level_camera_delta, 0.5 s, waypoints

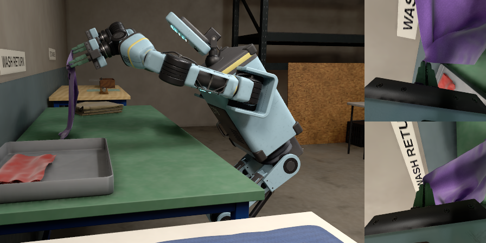R -472 -42 1605, -89 40 -21, 39 92 9, 2. L -427 14 1413, -89 40 -21, 39 92 10, 3. Base. Camera 339, 0 17 99, 100 -1 0

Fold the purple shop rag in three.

R569523515504500481499 L565523515503500481499 B500500500
